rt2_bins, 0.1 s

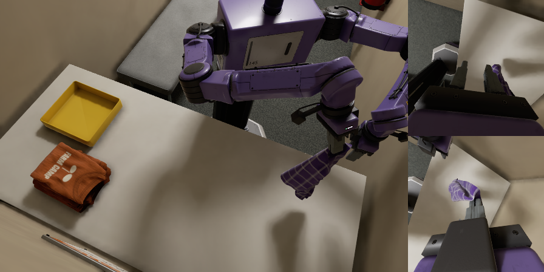R 568 1 464, 35 25 -90, 93 1 36, 2. L 516 188 253, 0 0 -100, 84 -54 0, 39. Base. Camera 812 -414 1093, -47 12 -87, 21 98 2

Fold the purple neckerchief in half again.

0 128 128 128 128 128 128 241 128 128 128 128 128 128 150 128 128 128
